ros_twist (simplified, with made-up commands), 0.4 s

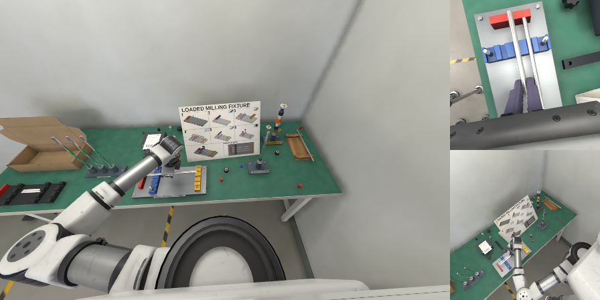R 631 247 89, 9 35 -93, 99 1 11, 8. Base. Head -3 50. Camera 247 -4 701, 64 -3 -77, -5 -100 0

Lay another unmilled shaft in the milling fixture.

twist: {linear: {x: 0.000, y: 0.003, z: -0.047}, angular: {x: 0.00, y: 0.00, z: 0.00}}
gripper: {position: 0.000}
cmd_vel: {linear: {x: 0.000, y: 0.000}, angular: {z: 0.000}}
head: {pan: 0.00, tilt: 0.00}
